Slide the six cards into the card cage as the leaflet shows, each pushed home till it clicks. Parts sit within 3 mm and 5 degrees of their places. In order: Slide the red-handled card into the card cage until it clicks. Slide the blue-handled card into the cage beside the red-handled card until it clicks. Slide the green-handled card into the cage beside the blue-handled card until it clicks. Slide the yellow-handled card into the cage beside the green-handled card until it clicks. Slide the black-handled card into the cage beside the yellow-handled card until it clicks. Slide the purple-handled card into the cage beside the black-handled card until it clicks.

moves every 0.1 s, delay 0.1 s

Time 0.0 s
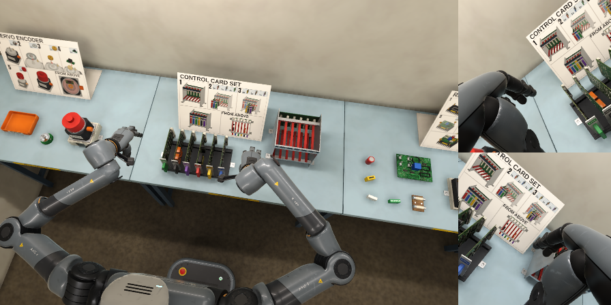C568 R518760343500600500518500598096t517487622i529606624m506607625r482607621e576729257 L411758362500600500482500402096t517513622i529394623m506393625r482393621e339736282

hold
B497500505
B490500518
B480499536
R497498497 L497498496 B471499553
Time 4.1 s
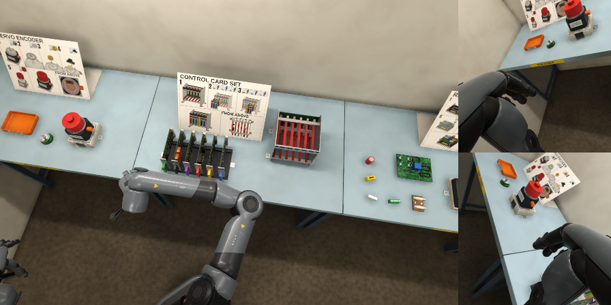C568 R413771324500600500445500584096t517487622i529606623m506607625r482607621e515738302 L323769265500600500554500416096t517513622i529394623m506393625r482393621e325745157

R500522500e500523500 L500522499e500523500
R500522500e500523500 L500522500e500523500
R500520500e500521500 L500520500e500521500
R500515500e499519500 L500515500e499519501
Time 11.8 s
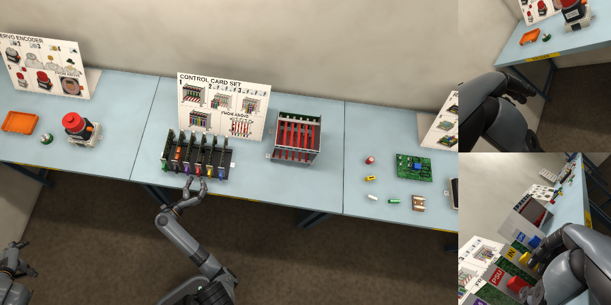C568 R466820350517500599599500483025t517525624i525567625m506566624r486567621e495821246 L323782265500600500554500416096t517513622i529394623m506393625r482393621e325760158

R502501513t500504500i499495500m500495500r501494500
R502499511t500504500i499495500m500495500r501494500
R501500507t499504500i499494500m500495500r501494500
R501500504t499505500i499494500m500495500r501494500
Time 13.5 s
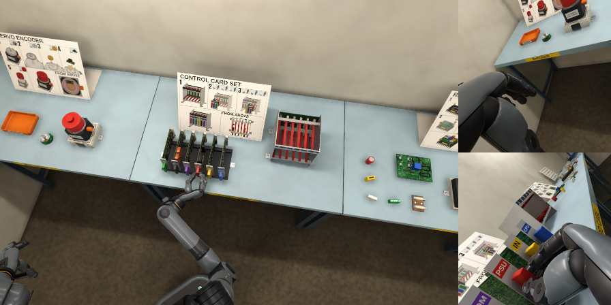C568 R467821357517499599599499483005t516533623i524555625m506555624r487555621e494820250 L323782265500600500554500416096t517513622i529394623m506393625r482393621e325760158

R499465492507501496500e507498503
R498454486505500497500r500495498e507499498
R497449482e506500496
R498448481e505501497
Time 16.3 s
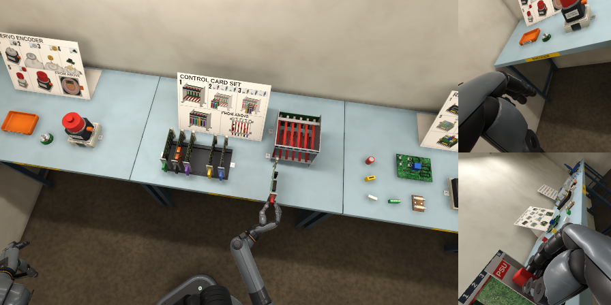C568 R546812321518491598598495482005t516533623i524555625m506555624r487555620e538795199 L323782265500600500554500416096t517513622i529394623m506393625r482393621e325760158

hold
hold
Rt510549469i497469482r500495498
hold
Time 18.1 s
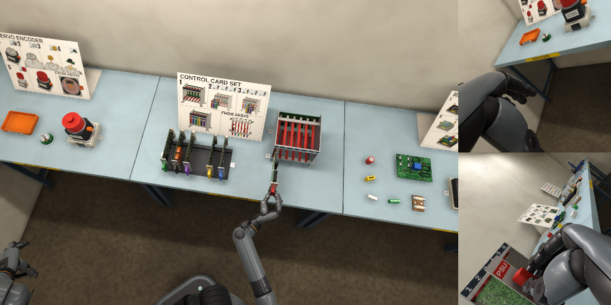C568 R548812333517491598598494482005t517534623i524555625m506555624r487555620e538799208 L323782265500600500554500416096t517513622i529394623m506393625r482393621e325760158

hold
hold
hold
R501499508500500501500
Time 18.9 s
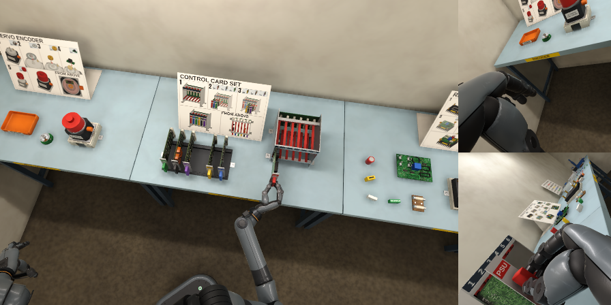C568 R550812345517492598598494482005t517534623i524555625m506555624r487555620e539802217 L323782265500600500554500416096t517513622i529394623m506393625r482393621e325760158

R507499543
R506499541
R505499537
R504499528
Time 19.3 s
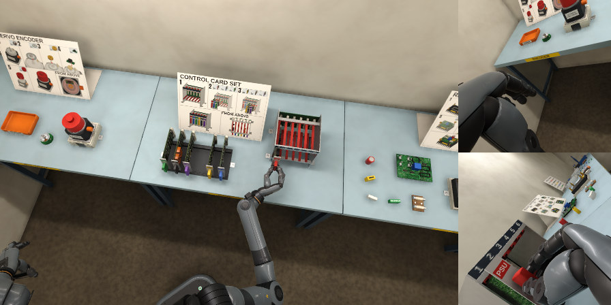C568 R553812363517492598598495482005t517534623i524555625m506555624r487555621e537805234 L323782265500600500554500416096t517513622i529394623m506393625r482393621e325760158

R503499519
R502499514
R502499512
R502499512t508549468i498469482r501493497
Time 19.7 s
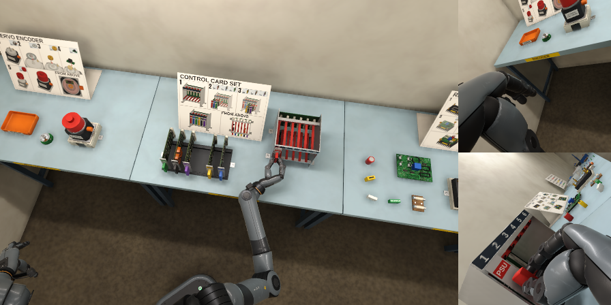C568 R555812371518492598598495482005t517534623i524555625m506555624r487555620e535805243 L323782265500600500554500416096t517513622i529394623m506393625r482393621e325760158

R503499516
R503500516
R503500516
R503500515e501497511
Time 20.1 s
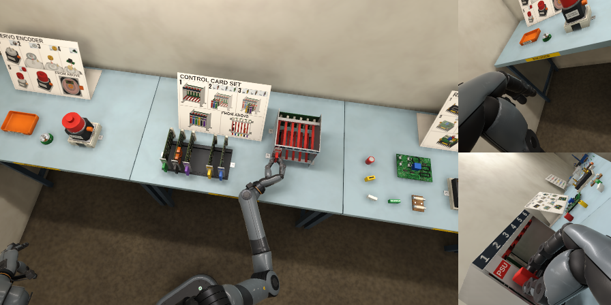C568 R555812371518492598598495482004t516534623i524555625m506555624r487554620e534805244 L323782264500600500554500416096t517513622i529394623m506393625r482393621e325760158

hold
hold
R502500507500500500500t506540480i498476488m500489495r500496498
R502500500t502515496i499491497m500496499r500498499
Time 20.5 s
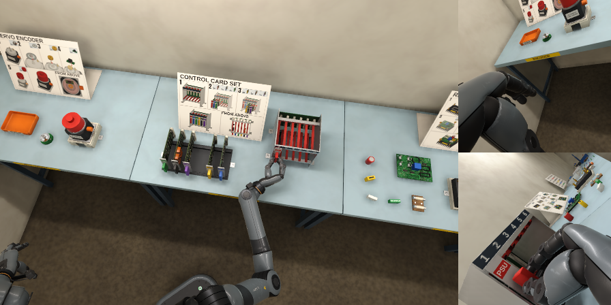C568 R555812371518492598598495482005t516534623i524555625m506555624r487554620e535805245 L323782264500600500554500416096t517513622i529394623m506393625r482393621e325760158

R502500497t500499500i500501500m500500499r500501500
R501500495t500499500m500501500r500501500
R499500487t500499499i500502499m500502499r500502500
R497500476t500499499i500502499m500502499r500502500 L500500500
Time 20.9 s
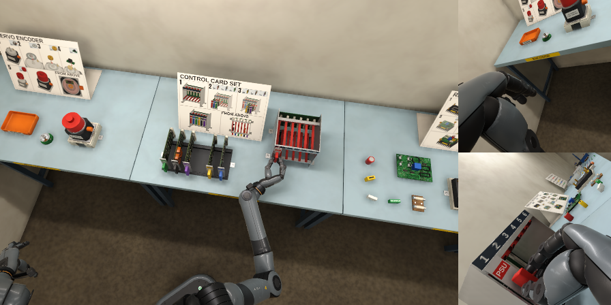C568 R555812370517492598598494483010t516531623i524558625m506557624r487556620e536805243 L323782265500600500555500416096t517513622i529394623m506393625r482393621e325760158

R491502464t500496500i501507500m500505500r499506500 L501499500
R482503459t500491500i501512500m500511501r499511500e502500465
R469505464499500501500t500493501m500511501r499511500e497502472
R458508472498500503500e491506481
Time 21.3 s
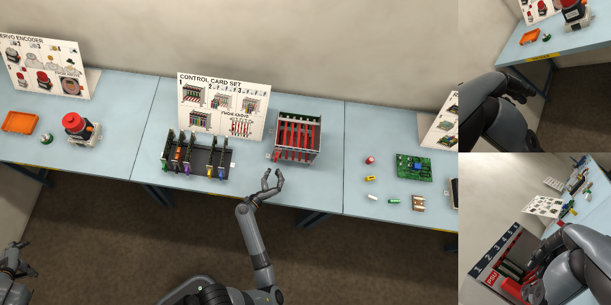C568 R549813355517493598598495482023t516526623i525566625m506564624r486564620e537805230 L323782265500600500554500416096t517513622i529394623m506393625r482393621e324761158

R452510478498500503500t500499500e486509487 L499501500
R449509481497499502500r500502501e484511492
R448508484497499503500e483512496
R448508487498499503500e481513501 L500499499
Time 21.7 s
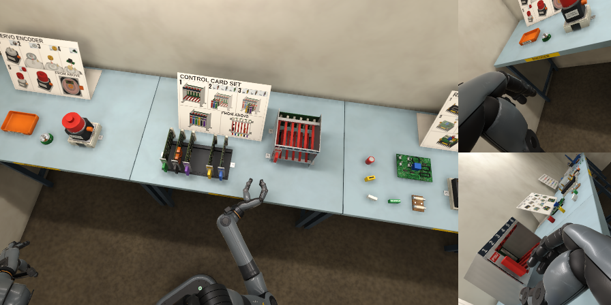C568 R528817345517498599599498483029t516524623i526570625m506570624r485570621e532808223 L323782265500600500554500416096t517513622i529394623m506393625r482393621e325760158

R447507491499499502500e478514506
R447506495499500501500e476514511
R448505499
R452504503
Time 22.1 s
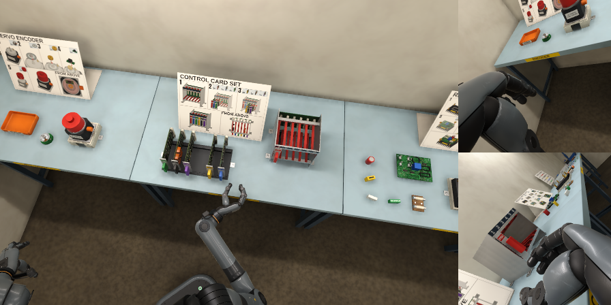C568 R506820342517500599599500483029t516524623i526570625m506570624r485570621e523814225 L323782265500600500554500416096t517513622i529394623m506393625r482393621e325760158

R463503504
R475501503 L500500500
R488500502
hold
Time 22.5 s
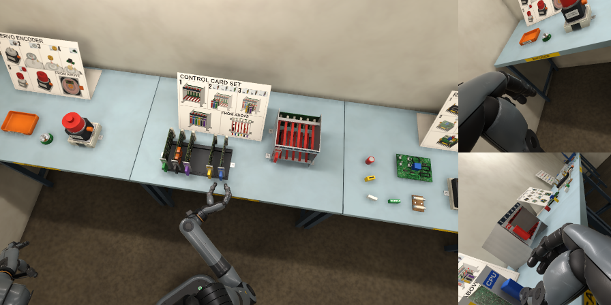C568 R491821343517500599599500483029t516524623i526570625m506570624r485570621e513818231 L323782265500600500554500416096t517513622i529394623m506393625r482393621e325760158

R500500500
hold
R500500501t500502500i500498500m500497500r500496500
R501500506t500504500i500496500m500495500r501494500
R503500513i500496500
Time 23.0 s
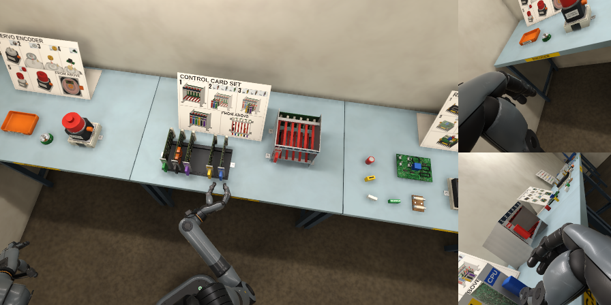C568 R491821343517500599599500483027t517524623i526569625m506568624r486568621e512819232 L323782265500600500554500416096t517513622i529394623m506393625r482393621e325760158

R503501517500499500500t500503500i500496500m500495500r501494500
R503501517t500503500i500496500m500495500r501494500
R502500513i500496500m500495500r501494500
R501500509t500503500i500495500m500495500r501494499
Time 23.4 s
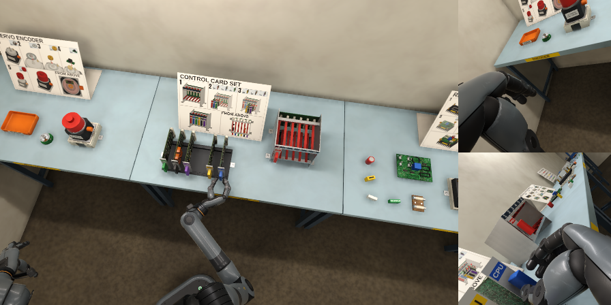C568 R492821350516500599599500484018t517528623i525564625m506562625r486561622e511819236 L323782265500600500554500416096t517513622i529394623m506393625r482393621e325760158

R501499505t500503500i500495500m500495500r501494499
R501499503t500503500i500495500m500495500r501494500
Rt500499500i500495500m500495500r500499500
Ri500495500m500495500r500501500
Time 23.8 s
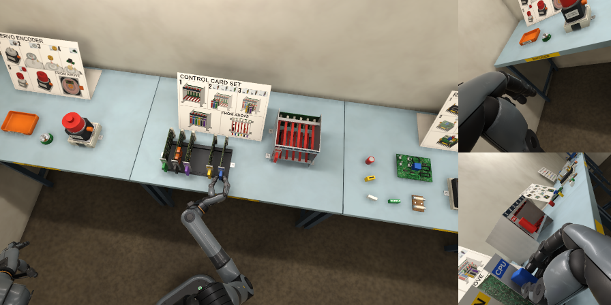C568 R492821352516500599599500484010t517530623i524558625m506556625r487555622e511819238 L323782265500600500554500416096t517513622i529394623m506393625r482393621e325760158

Ri500495500m500500499
Rt501510498i500495498m500497498r500498499
Rt504531489i499486493m500492496r500496498
Rt507547475i498476486m500486493r501493497
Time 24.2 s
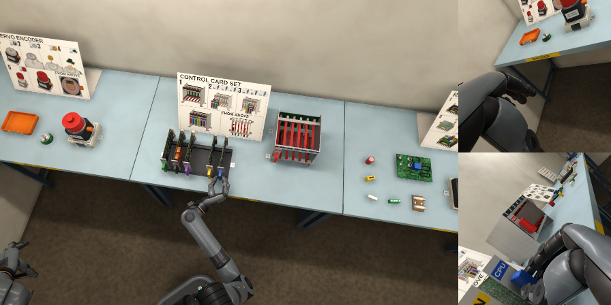C568 R492821352516500599599500484008t516530623i524554625m506555624r487555621e511819238 L323782265500600500554500416096t517513622i529394623m506393625r482393621e325760158

Rt508549469i498472483m500484491r501493497
Rt508549470i498470483m500483491
R500499500501500499500m500482491
R501492499503501497500e505498503
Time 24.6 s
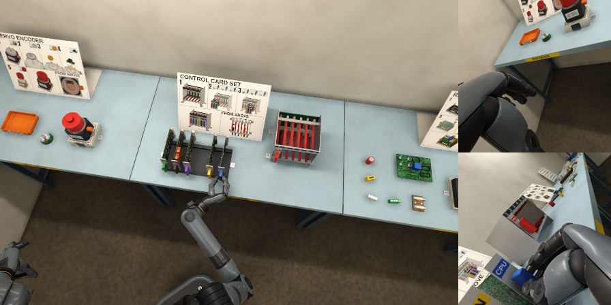C568 R492821353516500599599500484005t516533623i524555624m506554624r487554620e511819238 L323782265500600500554500416096t517513622i529394623m506393625r482393621e325760158

R505484496505501495500
R517484487504501496500
R531488477503500497500
R539492471
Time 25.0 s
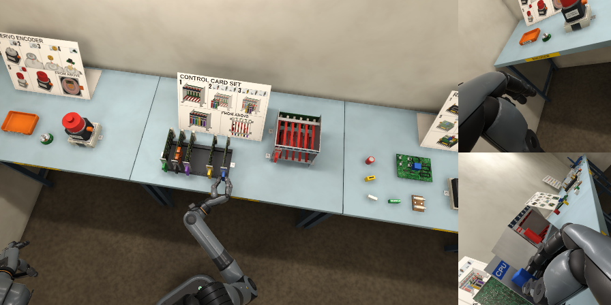C568 R497816349517495598598495482005t516533623i524554625m506554625r487554620e514818237 L323782265500600500554500416096t517513622i529394623m506393625r482393621e325760158

R543495470e531484465
R543496470501501500500e530481466
R542497471
R542497471
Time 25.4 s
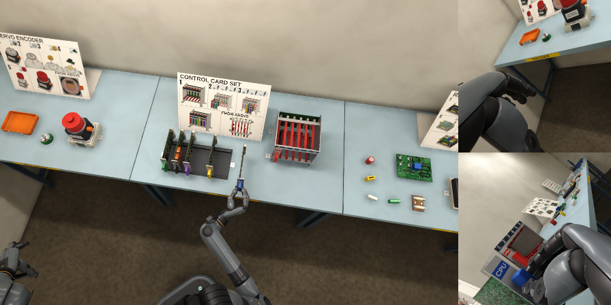C568 R516814336517494598598495483005t516533623i524554625m506554625r487554620e528811221 L323782265500600500554500416096t517513622i529394623m506393625r482393621e325760158

R542496471
R543496473e520472468
R544497478500500499500e518472474
R542498484e513475479
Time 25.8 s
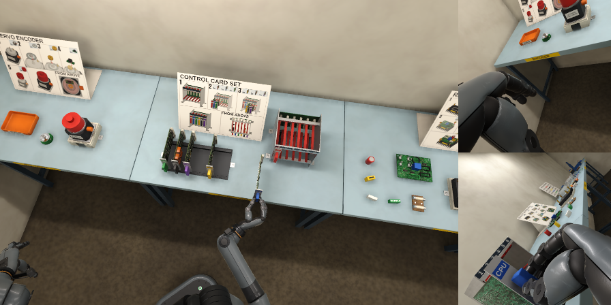C568 R534812324517494598598494483005t516533623i524554625m506554625r487554620e537800206 L323782265500600500554500416096t517513622i529394623m506393625r482393621e325760158

R538499489501501500500e509480485
R531499494501501500500
R525499497
R517499498
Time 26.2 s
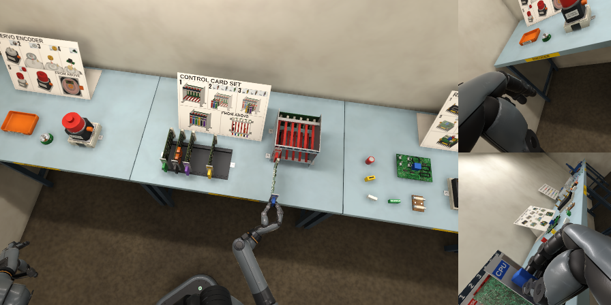C568 R550812320517494598598494482005t516533623i524554625m506554625r487554620e541790199 L323782265500600500554500416096t517513622i529394623m506393625r482393621e325760158

R511500499
R506500499
hold
hold
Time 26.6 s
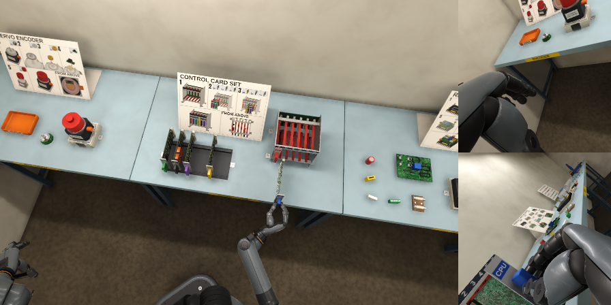C568 R554812319517494598598494482005t516533623i524554625m506554625r487554620e542789198 L323782265500600500554500416096t517513622i529394623m506393625r482393621e325760158

hold
R501499507
R502500513
R503500517500500501500
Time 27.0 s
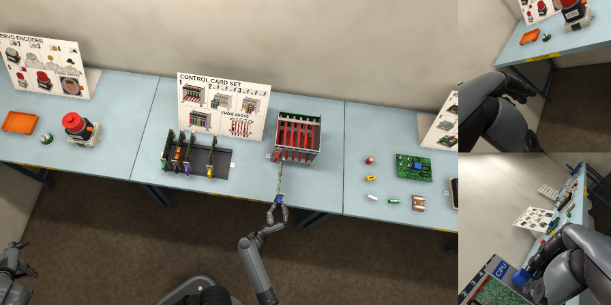C568 R554812321517494598598494482005t516533623i524554625m506554625r487554620e542789199 L323782265500600500554500416096t517513622i529394623m506393625r482393621e325760158

R503500519t509548469i498470482m500483490r500495498
R503499518
R503499516
R502499514
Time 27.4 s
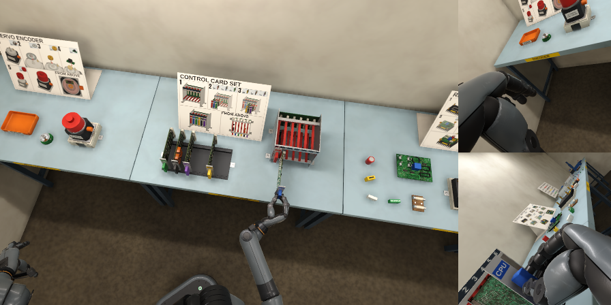C568 R556812329518494598598495482005t516533623i524554625m506554625r487554620e543792205 L323782265500600500554500416096t517513622i529394623m506393625r482393621e325760158

R501500511
R500500506
R500499502
hold
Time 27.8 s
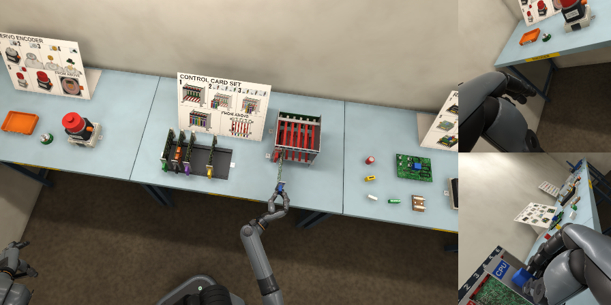C568 R556812333518494598598495482005t516533623i524554625m506554625r487554620e543794209 L323782265500600500554500416096t517513622i529394623m506393625r482393621e325760158

hold
R502499509e503501509
R504499520e504504519
R505499532
